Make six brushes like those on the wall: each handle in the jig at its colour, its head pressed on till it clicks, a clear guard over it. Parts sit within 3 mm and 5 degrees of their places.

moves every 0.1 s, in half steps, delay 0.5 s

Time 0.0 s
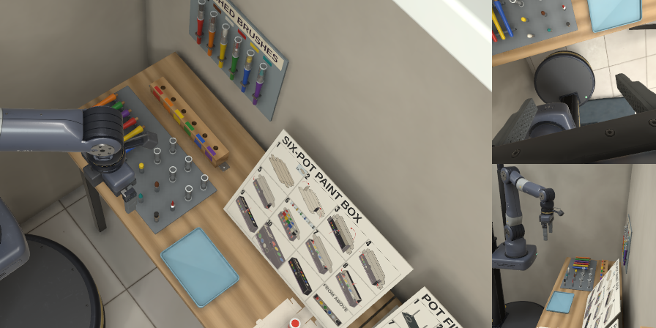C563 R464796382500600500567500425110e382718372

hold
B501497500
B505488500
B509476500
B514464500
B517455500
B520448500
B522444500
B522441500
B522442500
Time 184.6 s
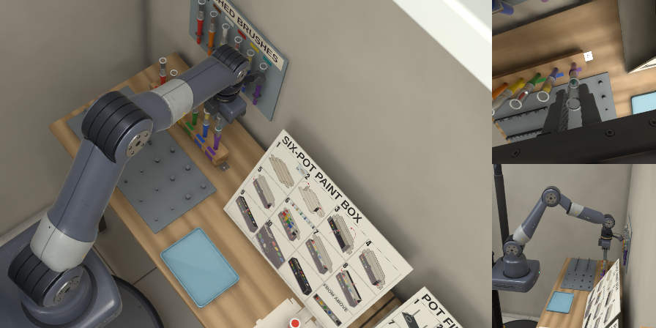C563 R519831444500600500565500424017e470737385

R499508497
hold
hold
hold
R499500497500500500513
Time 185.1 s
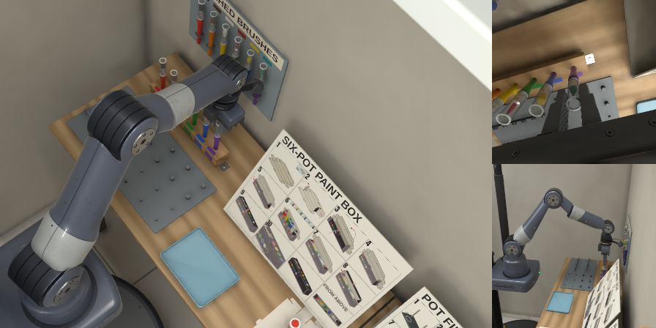C563 R519839444500600500565500424017e472740388

hold
hold
hold
R501490498
R501476498
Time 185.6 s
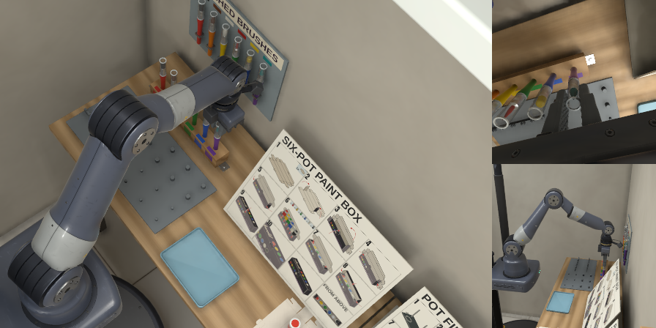C563 R519840444500600500565500424017e472740388

R495458502500500500540
R483438511
R464432527
R443442547
R430454561
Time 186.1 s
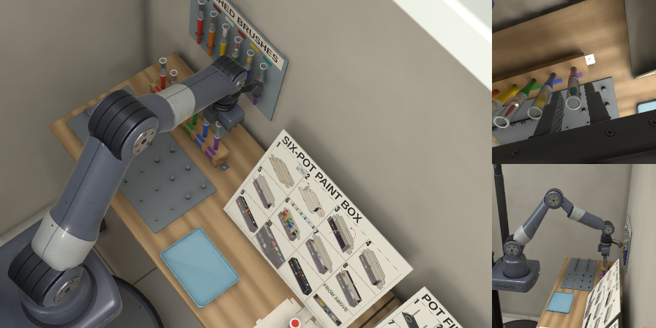C563 R519839444500600500565500424030e472740388

R424458563
R426460559
R432464555
R443470547
R463480531
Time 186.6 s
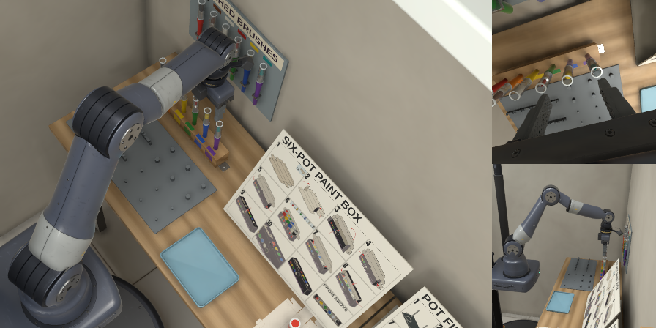C563 R510824453500600500565500424070e466736387

R480490514
R492496503502500501500
hold
hold
hold
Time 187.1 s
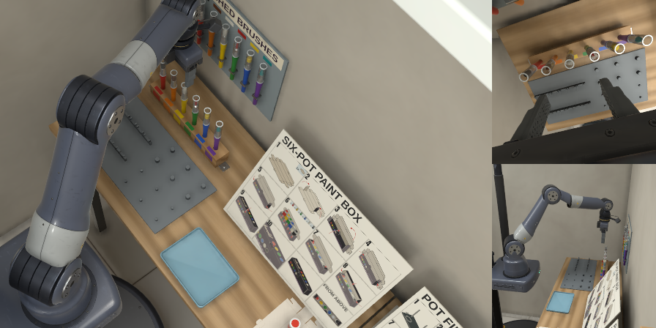C563 R492815468500600499565499424070e458737393

hold
hold
hold
hold
hold
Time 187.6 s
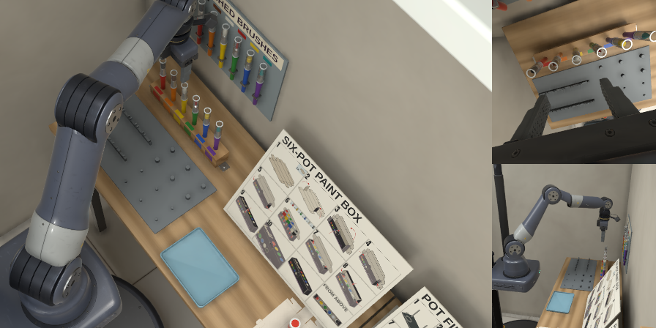C563 R491814470500600500564500424070e457738394

hold
hold
hold
hold
hold
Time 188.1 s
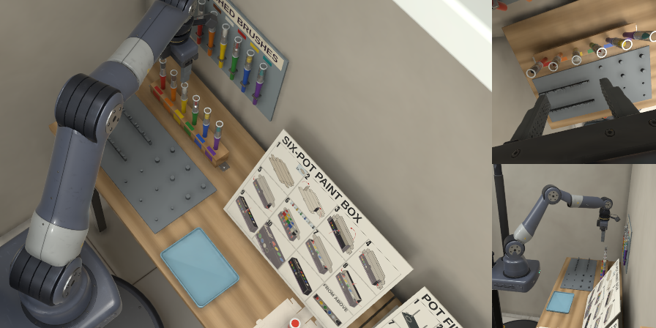C563 R491814470500600500564500424070e457738394

done
